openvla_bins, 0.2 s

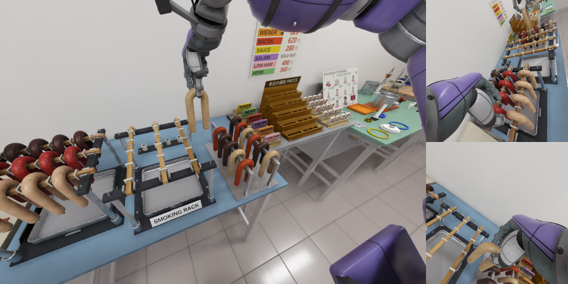R -44 -137 375, 2 78 63, -39 -57 72, 18, tips 15 30 124, 23 63 125, 6 62 125, -10 43 56. L -529 50 244, 0 77 64, -39 59 -70, 30, tips 15 -24 125, 24 -69 125, 6 -69 125, -10 -40 66. Base. Camera 1313, 0 -76 -64

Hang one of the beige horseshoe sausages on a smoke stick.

120 151 103 128 128 128 8 128 128 128 128 128 128 128 128 128 128 128 128 128 128 128 128 128 128 80 128 128 128 128 128 128 128 128 128 128 128 128 128 128 128
